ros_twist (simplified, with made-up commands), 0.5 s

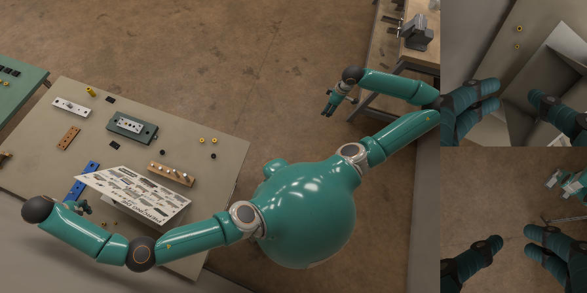R 292 -371 1070, 0 0 -100, -58 81 0, 22, tips 0 -20 146, 12 19 146, -12 19 147. L 303 723 1137, 0 -1 -100, 94 -34 0, 29, tips 0 24 145, 12 -22 146, -12 -23 146. Base. Camera -6 321 1983, 37 -16 -92, -46 -89 -2

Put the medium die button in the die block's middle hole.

right_twist: {linear: {x: 0.000, y: 0.000, z: 0.000}, angular: {x: 0.00, y: 0.00, z: 0.00}}
right_gripper: {position: 0.022}
right_thumb: {thumb_x: 0.000, thumb_y: 0.000, thumb_z: 0.000}
right_index: {index_x: 0.000, index_y: 0.000, index_z: 0.000}
right_middle: {middle_x: 0.000, middle_y: 0.000, middle_z: 0.000}
left_twist: {linear: {x: 0.020, y: 0.029, z: -0.239}, angular: {x: 0.00, y: 0.00, z: 0.00}}
left_gripper: {position: 0.030}
left_thumb: {thumb_x: 0.000, thumb_y: 0.000, thumb_z: 0.000}
left_index: {index_x: 0.000, index_y: 0.000, index_z: 0.000}
left_middle: {middle_x: 0.000, middle_y: 0.000, middle_z: 0.000}
cmd_vel: {linear: {x: 0.000, y: 0.000}, angular: {z: 0.000}}
